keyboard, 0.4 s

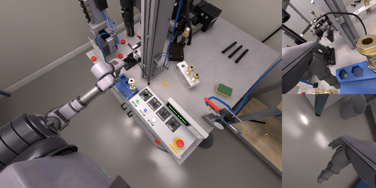R 220 1046 -438, -28 71 -64, 51 68 53, 96, tips 15 -12 123, 26 106 124, 5 106 125, -16 106 122, -40 102 103. L -128 670 437, 3 98 18, -54 17 -82, 67, tips 15 11 123, 25 -100 125, 5 -43 75, -11 -40 66, -27 -38 60. Base. Head 40 68. Camera 1635, 0 93 37, 100 0 0

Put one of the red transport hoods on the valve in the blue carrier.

L> a21 f15 w83 i15 q10 j7 x24 thumb 1 -14 0 index -1 11 0
